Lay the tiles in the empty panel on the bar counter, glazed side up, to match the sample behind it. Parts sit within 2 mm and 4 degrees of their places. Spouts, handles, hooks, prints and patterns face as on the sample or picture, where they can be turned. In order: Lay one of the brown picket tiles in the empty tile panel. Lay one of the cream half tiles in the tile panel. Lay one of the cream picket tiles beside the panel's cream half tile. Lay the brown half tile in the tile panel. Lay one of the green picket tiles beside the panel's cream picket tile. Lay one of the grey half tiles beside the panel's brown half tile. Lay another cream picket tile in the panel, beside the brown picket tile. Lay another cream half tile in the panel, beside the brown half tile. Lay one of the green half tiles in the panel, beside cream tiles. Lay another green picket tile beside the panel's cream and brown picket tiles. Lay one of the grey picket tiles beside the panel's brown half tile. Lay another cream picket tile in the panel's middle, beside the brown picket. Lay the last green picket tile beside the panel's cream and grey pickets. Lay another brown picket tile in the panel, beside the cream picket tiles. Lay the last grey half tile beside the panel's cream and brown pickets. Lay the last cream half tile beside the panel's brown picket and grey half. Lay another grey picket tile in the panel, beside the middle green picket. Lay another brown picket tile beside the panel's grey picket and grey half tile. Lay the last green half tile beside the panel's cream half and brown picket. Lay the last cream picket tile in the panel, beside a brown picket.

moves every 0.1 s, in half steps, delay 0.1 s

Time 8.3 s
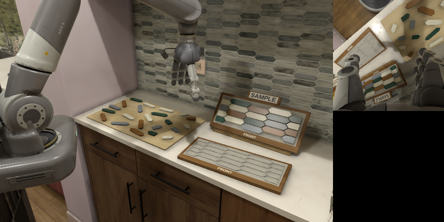C525 R516593506500600500474500597152t500408676i530590678m500590678r470590678e439491453

hold
Ri500503499r500503499
Ri500513494r500513494
Ri500520490r500520490
Ri500528483r500528483
Ri500521485r500521485
Ri500511491r500511491
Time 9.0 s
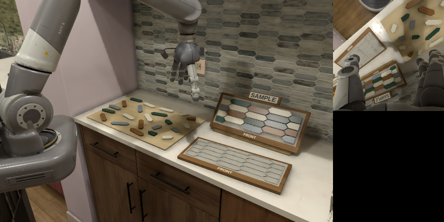C525 R516593506500600500474500597152t500407676i530616665m500590678r470616665e439491453

Ri500505496r500505496
hold
Rt500501500i500507494m500499500r500507494
R491514503500508500500t500509500m500491500
R481538507500522500500t500512500i500503497m500488500r500503497
R469554513500534500500t500511499m500489499
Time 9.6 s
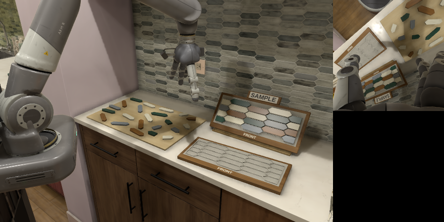C525 R515594506500600500477500597152t500410676i530624658m500587679r470624658e439491453

R463554516500542500500t500509499m500490499
R458550517500548500500t500507500m500489500
R455548516500552500500t500507500m500488500
R452546520500556500500t500507500m500488500
R450544520500558498500t500507500m500488500
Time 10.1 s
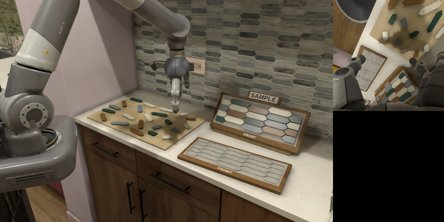C525 R505609510500600500519500598120t500425676i530625657m500568678r470625657e437492458

R448542521500558500500t500508500m500488500
R448538519500558500500t500508499m500488500
R450536520500558500500t500509499m500488497
R452534520502556500500t500509500m500488492
R456530519502552500500t500509500m500487486
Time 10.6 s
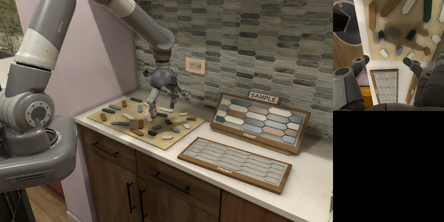C525 R490621516500600499569501572090t500436676i530625657m500549677r470625657e431492465

R458526517500548500500t500510500m500488485e473504526
R463522514500542500500t500510500m500489490
R467516513500536500500t500511496m500497496
R480508509500524500500t500512490m500497499
R491504503t500512486m500498500
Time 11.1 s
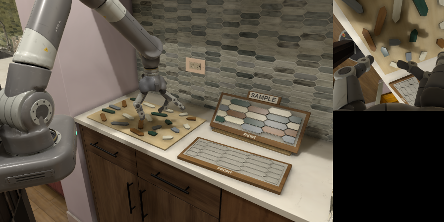C525 R479628521500600500593500535058t500450675i530625657m500531660r470625657e425493471

Rt500513486
Rt500510491
Rt500503501i500498502m500493497r500498502
Rt500498500i500501500m500499500r500501500 B502500505
Rt500499499m500501501 B505500516
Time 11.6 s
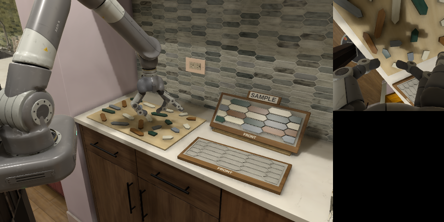C525 R478628521500600500595500532037t500467659i530624657m500528660r470624657e424494471

Rm500503501 B510500532
R500500502t500502499 B515501547
Rt500505499i500499500m500497499r500499500 B519501558
R498500501t500503500i500500499m500501500r500500499 B522501564
Ri500502498r500502498 B523501567
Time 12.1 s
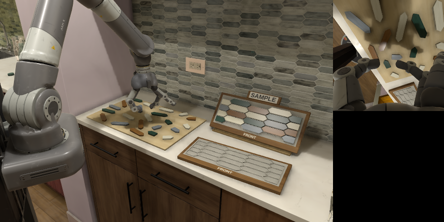C525 R469628535500600500589500545037t500467658i530624658m500528660r470624658e422494478

B522501566
B520501561
B517501552
B513501540
B508500524
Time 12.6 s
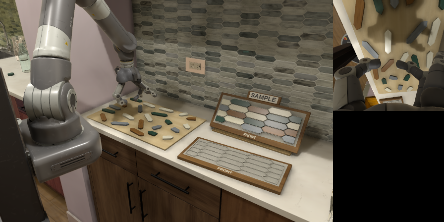C525 R449628556500600500576500565037t500469658i530623659m500529660r470623659e418494489

R503498499 B503500508
R504498498
hold
hold
R500502500
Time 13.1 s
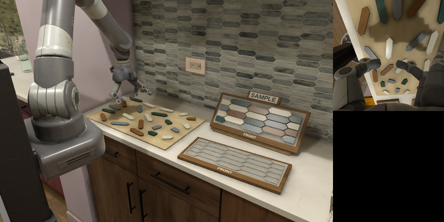C525 R446628559500600500573500568037t500469658i530623659m500529660r470623659e417494491

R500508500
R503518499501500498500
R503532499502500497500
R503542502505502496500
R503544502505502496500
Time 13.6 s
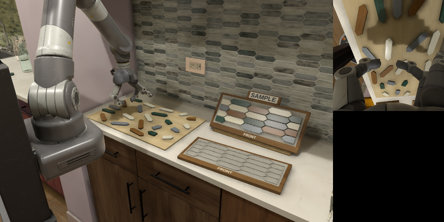C525 R446632559501600500573499568037t500469658i530623659m500529660r470623659e417495493

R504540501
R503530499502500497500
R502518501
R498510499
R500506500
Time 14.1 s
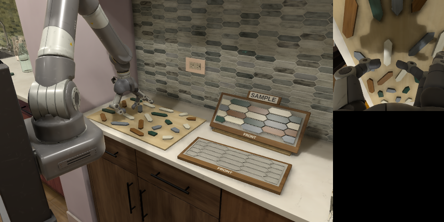C525 R447642560504600503574495567037t500469658i530623659m500529660r470623659e417499498

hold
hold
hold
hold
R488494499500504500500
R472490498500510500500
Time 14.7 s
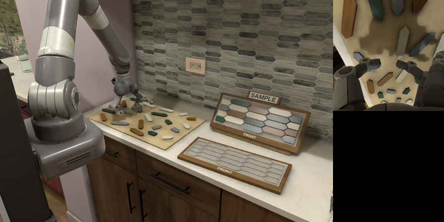C525 R447642560504600503574495567037t500469658i530623659m500529660r470623659e417499498

R452488499500518500500
R434490501500524500500
R418492500500528500500
R412496498500532500500
R418500500500528500500
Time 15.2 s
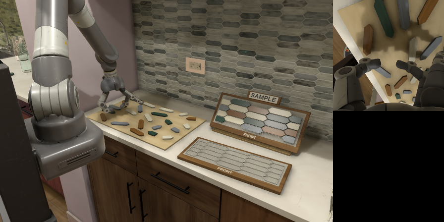C525 R430640560504600503587495549037t500469658i530623659m500529660r470623659e407497496

R434504501500522500500
R456510501500514500500
R474514499
R488512499
hold
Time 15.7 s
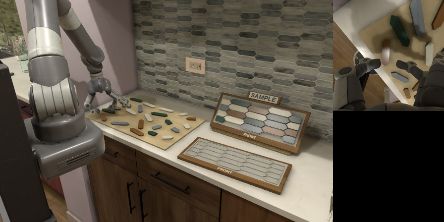C525 R416642560505600502593495536037t500469658i530623659m500529660r470623659e396499495

hold
R501500498
hold
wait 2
R500502500
R499506502500502500500
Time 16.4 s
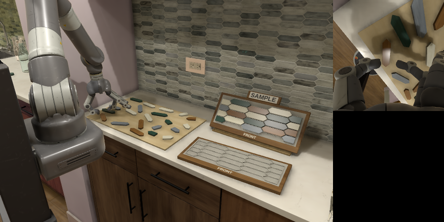C525 R416643560505600502593495536037t500469658i530623659m500529660r470623659e396499495

R497510501
R497512501
R497510501
R497510501
R497510501
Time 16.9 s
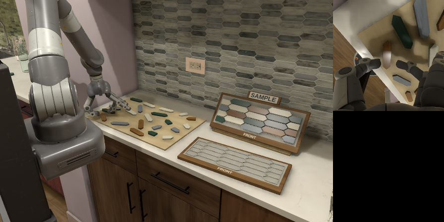C525 R415645560505600502593495535037t500469658i530623659m500529660r470623659e396500497

R497510501500502500500
R500510500
R500512500
R500512500
R498510499
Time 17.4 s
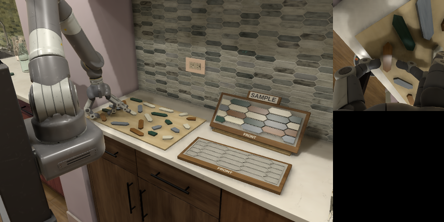C525 R415648560505600502594495535037t500469658i530623659m500529660r470623659e395502499

R501510498
R501510498
R500510500
R500512500
R500500500
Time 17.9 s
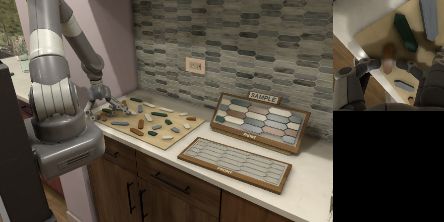C525 R414651560505600502594495535036t500470657i530623659m500529660r470623659e395503501

Rt500498501i500502498
Rt500498501i500503497
R501500498
Rt500499501
Ri500503497
Rt500505500i500502498m500495500r500502498
R501496498
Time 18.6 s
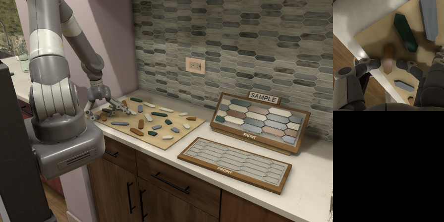C525 R414651560505600502594495535037t500469658i530623659m500529660r470623659e395503500

R500494500m500495500
R500494500t500503500m500495500
Rt500502500m500495500
Rt500503500m500495500
Rt500503500m500495500
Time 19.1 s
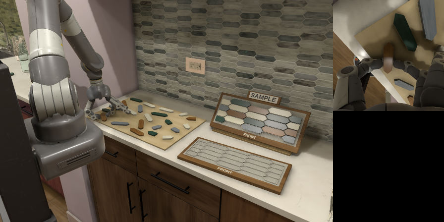C525 R415650560505600502594495535023t500474658i530622660m500521660r470622660e395503500

Rt500504500m500495500
Rt500504500m500495500
Rt500504500m500495500
Rt500500499m500498499r500502498
R500498500t500501498i500499500m500497497r500499500
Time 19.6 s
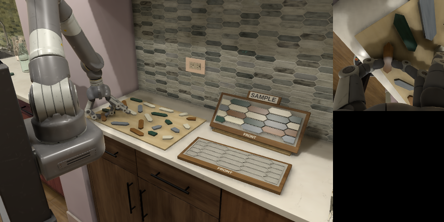C525 R415649560505600502594495535016t500477659i530622660m500517661r470622660e395503500

R502494501i500498502r500498502
R504486498500502500500t500503498i500498502m500496498r500498502
R512480493500506500500t500503499i500499500m500496499
R528476483500512500500
R546474471500522500500i500499501r500499501
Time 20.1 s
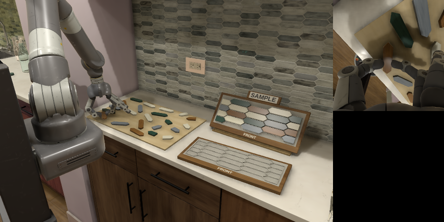C525 R417646559505600502595495532016t500477658i530617664m500517660r470618663e396501498

R571476456500534500500i500494504
R587480446501542498500
R601488440499548497500i500498502
R605494438498552499500i500499501
R608498436498554499500
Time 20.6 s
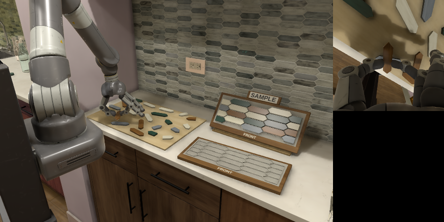C525 R439641545506600500600494494016t500477658i530614666m500517660r470617664e402495492

R610498434499552497500i500502498
R610498434499552497500
R608500436498554499500
R608502436498552499500
R608500436498552496500
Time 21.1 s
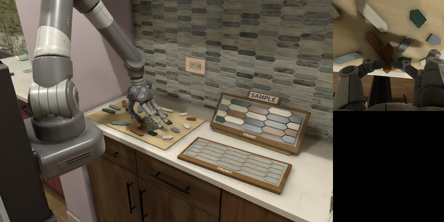C525 R470641527506600496583493445016t500477658i530610669m500517660r470617664e414495493

R608498433498552496500
R607500435498552499500
R608500436498552499500e554530527
R608500436498552499500
R608500436497552498500
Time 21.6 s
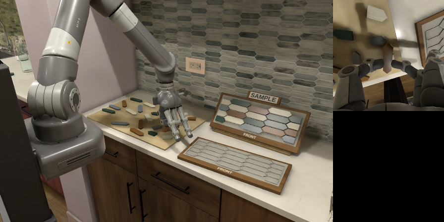C525 R500641508503600492545491411016t500477658i530611668m500517660r470617664e429500498

R610500434497552498500
R610500434499552497500
R610500434499552497500
R608500436498552499500
R608500436498552499500
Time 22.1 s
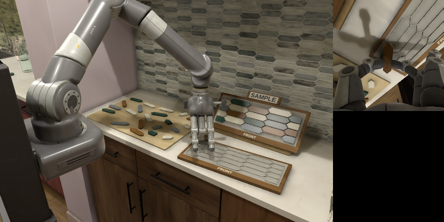C525 R530641490499599489496489401016t500477658i530611668m500517660r470617664e449512503

R608500433498552499500
R604500435498552499500
R593502444500544500500
R576506455501534498500
R551510467499520497500
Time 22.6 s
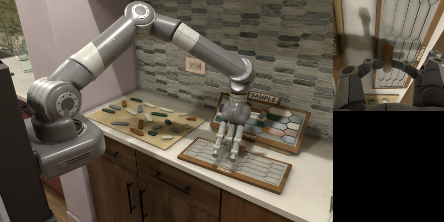C525 R558641473493599490451488414016t500477658i530611668m500517660r470617664e474529499

R531512480499508497500
R514510493
R503508499
hold
hold
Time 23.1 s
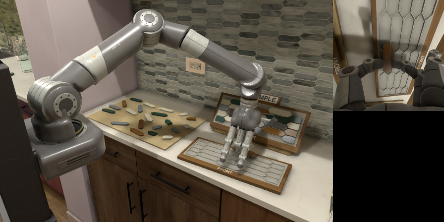C525 R564644469493599490445488417016t500477658i530611668m500517660r470617664e481535496

R500500500
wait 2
R500498500
R497494501
R494490501
R491488503
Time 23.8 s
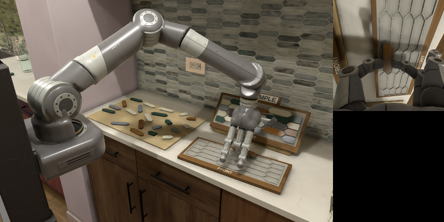C525 R564644469494599490445488417016t500477658i530611668m500517660r470617664e481534496

R489488505
R489492505
R489498505501502503500
R491506503
R496512502500500500500
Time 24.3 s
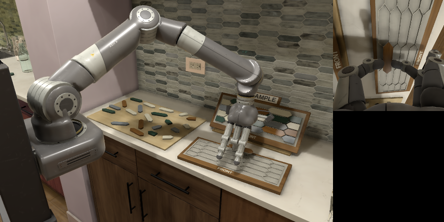C525 R562642470494599490445488417016t500477658i530611668m500517660r470617664e478532497

R499512502
R500508500
Rm500495497
hold
hold
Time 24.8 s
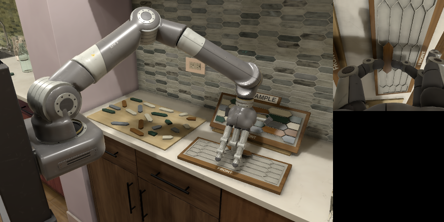C525 R561644471493599490445488417016t500477658i530611668m500517660r470617664e479533498

R492502502
R483504503
R488508504
R497510501
R501512498
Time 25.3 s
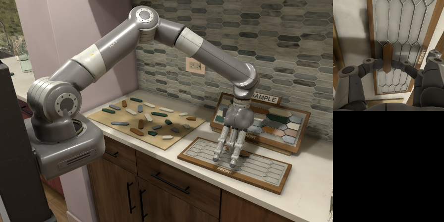C525 R559645471493599490445488417016t500477658i530611668m500516660r470617664e477533499

R500510500
R499506502
R500504500
hold
hold
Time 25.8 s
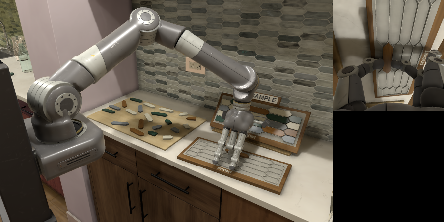C525 R559648471493599490445488417016t500477658i530611668m500516660r470617664e478534499

hold
Rt500501500i500503498m500498499
Rt500500499i500501500m500499500
Rt500498500m500502500
Rt500497500m500503500
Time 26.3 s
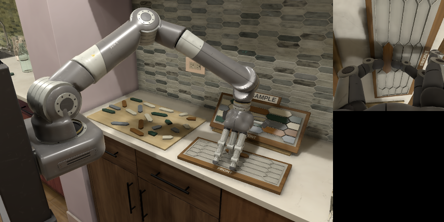C525 R559648471493599490445488417016t500477658i530612668m500516660r470617664e478534499

Rt500494500i500502499m500508500r500501499
Rt500492500i500508494m500511500r500505496
Rt500494500i500510492r500506495
Rt500497500i500509492r500505496
Ri500507494r500505496
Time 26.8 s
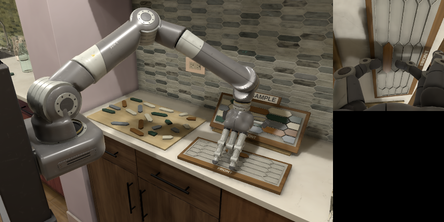C525 R559648471493599490445488417035t500469658i530619662m500527660r470621661e478534499

Rm500501500
Rr500503497
Ri500501499r500503497
hold
R500496500r500504496
R498490503500502500500
R496484507
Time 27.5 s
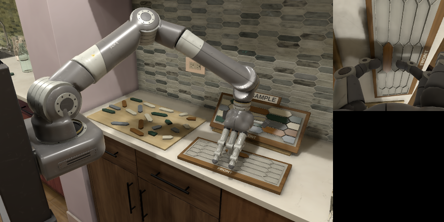C525 R559647471493599490445488417037t500468658i530625657m500529660r470622660e478534499

R485480519500506500500
R472476539501514498500
R458478563501520498500
R446484580501526498500
R439492587501530498500
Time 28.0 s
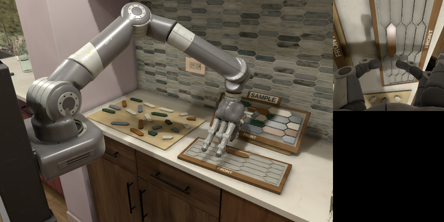C525 R551642482493599492435489425037t500469658i530625657m500529660r470622660e470530503

R436496592503530499500
R435498593503530499500e429506544
R435500596503530499500
R436502595501530498500
R435500593501530498500
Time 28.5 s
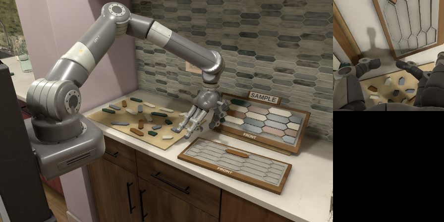C525 R533641509493600496415492448037t500469658i530625657m500529660r470622660e450530515

R439506584501528498500
R449518572501522498500
R464524553501516498500
R478522533
R488514518503502499500
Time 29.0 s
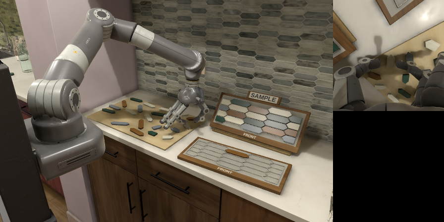C525 R519644528495600497406495467037t500469658i530625657m500529660r470622660e434534523

R496508507
hold
hold
hold
R493506500499500502500
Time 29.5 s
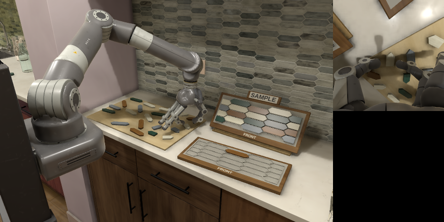C525 R518646530495600499406495468037t500469658i530625657m500529660r470622660e432536524

R486510500499502502500
R489512502
R496512499
R500510500
R500506500
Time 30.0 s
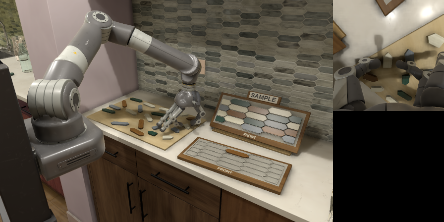C525 R516649530494600498405494468037t500469658i530625657m500529660r470622660e431537525

R500504500
hold
hold
hold
Rt500506500m500495500r500503497
hold
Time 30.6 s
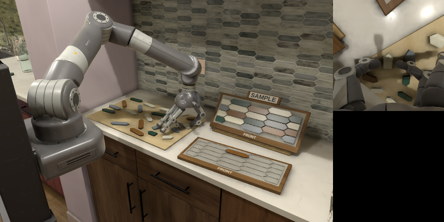C525 R516650530494600498405494468037t500469658i530625657m500529660r470622660e432537525

Rm500495500
Rt500503500m500495500
Rt500502500m500495500
Rt500503500m500495500
Rt500504499m500495500
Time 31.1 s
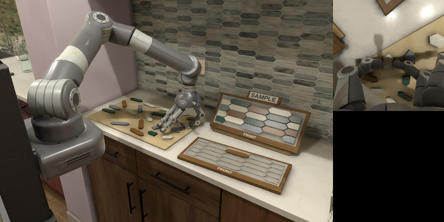C525 R516650530495600498405494468023t500474658i530625657m500521660r470621660e432537525

Rt500504499m500495500
Rt500504500m500495500
Rt500500499m500499499
R500500500t500500499i500495504m500497498r500501499
Ri500493506r500499501
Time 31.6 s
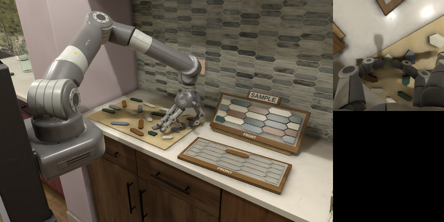C525 R516649530495600498405494468016t500477658i530625657m500517661r470621660e432537525

Rt500502499i500493506m500496498r500498502
Ri500492506m500496499r500498501
Rr500498501
Ri500495504r500498501
Ri500497502r500495504
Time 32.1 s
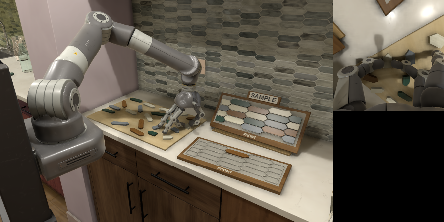C525 R516650530495600498405494468016t500477658i530614665m500516660r470617663e431537525

Ri500497502r500494504
hold
hold
hold
R500496500
R501490498
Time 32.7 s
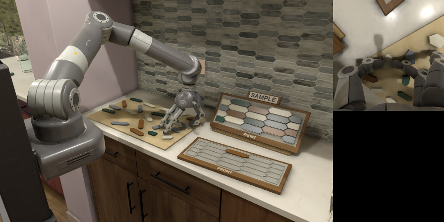C525 R516649530494600498405494468016t500477658i530611668m500516661r470612666e432537525

R502484494500498500500
R505478482500490500500
R511474466499482502500
R519476447499474502500
R525478427498462503500
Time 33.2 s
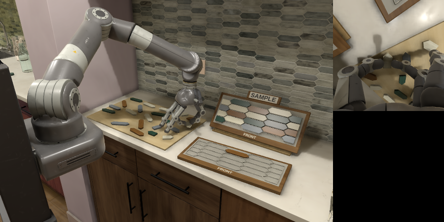C525 R517645526494600497408494461016t500477658i530611668m500516661r470611667e433533523

R529482411497454505500
R532488403497450505500
R531496408498452503500
R526502419496458502500
R520508439496470502500
